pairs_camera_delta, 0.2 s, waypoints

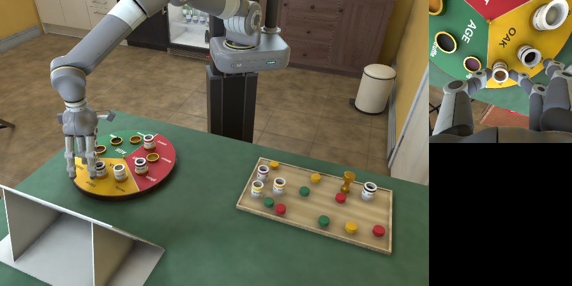R -399 35 1113, 0 80 60, 3 60 -80, 32, tips 0 -29 176, 30 95 176, 0 26 178, -30 94 177. Base. Camera 769, -1 -80 -60

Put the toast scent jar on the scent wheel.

position x=+3 y=-14 z=-11 grip=+11 thumb thumb_x=+0 thumb_y=-7 thumb_z=+0 index index_x=+0 index_y=+9 index_z=-4 middle middle_x=+0 middle_y=+7 middle_z=+0 ring ring_x=+0 ring_y=+9 ring_z=-4 | base forward=+0 left=+0 turn_left=+0.0
